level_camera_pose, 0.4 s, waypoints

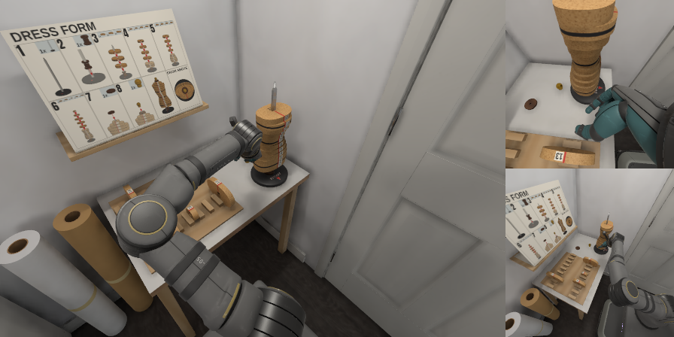R -37 520 620, -56 74 36, 81 42 40, 16, tips 12 20 105, 13 59 105, 5 37 62. Base. Camera 717, 0 67 74, 100 0 0
R491630405444574536581542540016t500500500i500500500m500500500 B500500500

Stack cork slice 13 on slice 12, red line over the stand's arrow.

R474643401471592526577506564016
